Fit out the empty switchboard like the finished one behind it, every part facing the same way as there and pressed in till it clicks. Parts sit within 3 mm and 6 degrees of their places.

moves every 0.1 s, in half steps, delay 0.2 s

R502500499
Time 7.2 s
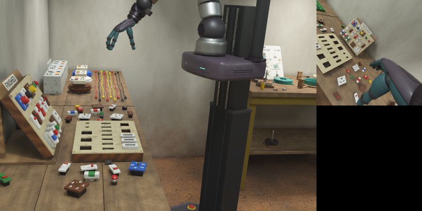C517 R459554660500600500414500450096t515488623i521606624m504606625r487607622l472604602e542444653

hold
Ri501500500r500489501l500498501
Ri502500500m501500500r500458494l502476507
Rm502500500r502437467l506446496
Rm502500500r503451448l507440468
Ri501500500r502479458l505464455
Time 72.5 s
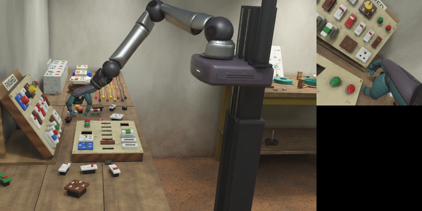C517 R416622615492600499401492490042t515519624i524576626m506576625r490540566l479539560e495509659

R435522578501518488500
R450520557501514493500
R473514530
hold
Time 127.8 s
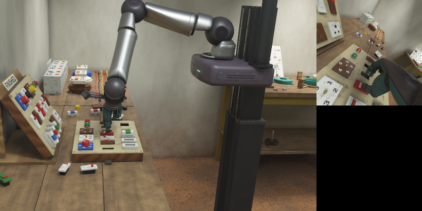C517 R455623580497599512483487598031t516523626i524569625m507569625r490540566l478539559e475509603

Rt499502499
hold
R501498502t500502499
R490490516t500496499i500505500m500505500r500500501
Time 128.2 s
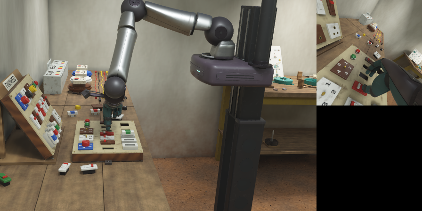C517 R455622580497599513483486598030t515524625i524569625m507569625r490540566l478539559e475509603

R474476538497498499500
R451470568497496499500t500496500
R433474593495494498500
R422484607495492498500e513478583
R415492615493490499500
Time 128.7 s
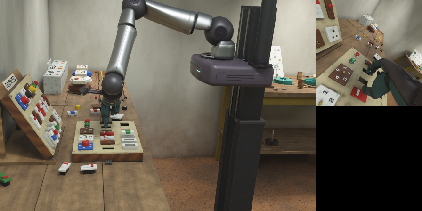C517 R449619588498599512481488597039t515520624i524574625m507574625r490540566l478539559e476504610

R416496617493490499500
R414498618494490501500
R414498618496490500500
R414498618496490500500
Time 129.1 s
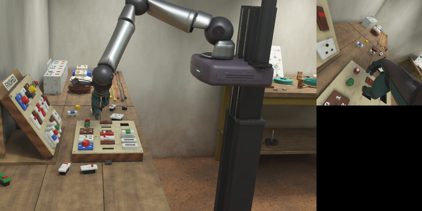C517 R437618604498600508477491597039t515520624i524574625m507574625r490540566l478539559e479502623

R414498618495490498500
R415498615493490499500
R415500615493490499500
R415504615495490498500
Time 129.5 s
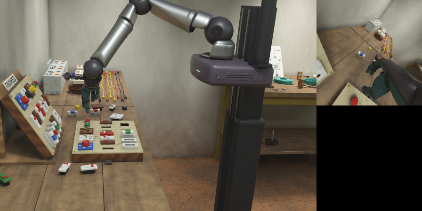C517 R421618625499600505470495595039t515520624i524574625m507574625r490540566l478539559e482503633

R420516611495492498500
R426532601496492500500
R443546581496492500500
R464552552
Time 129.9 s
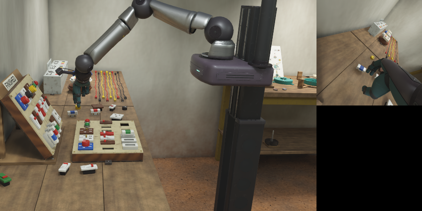C517 R407620643500600501466499594039t515520624i524574625m507574625r490540566l478539559e483510639

R482542527498496501500
R496526509
hold
hold
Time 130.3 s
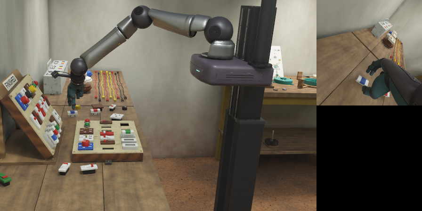C517 R402627650500600500463501593039t515520624i524574625m507574625r490540566l478539559e482519641

hold
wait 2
R503498496
hold
hold
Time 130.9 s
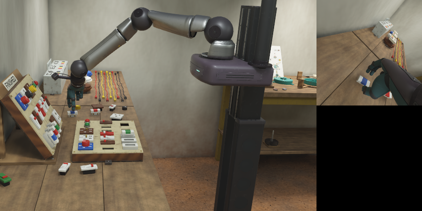C517 R402628650500600500463500593039t515520624i524574625m507574625r490540566l478539559e482519640

hold
hold
R502514499t500506500i500495500m500495500
R503528496500498500500
R503534496t500506500i500495500m500495500
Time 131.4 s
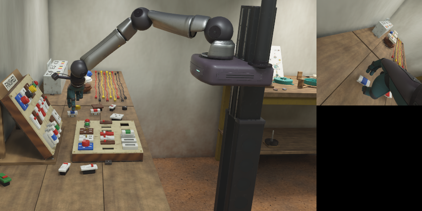C517 R402628650500600500463500593037t515521624i524573625m507573625r490540566l478539559e482519640

R504528498t500505500i500495500m500495500
Rt500504500i500495500m500495500
Rt500504500i500495500m500495500
R502502499t500504500i500495500m500495500
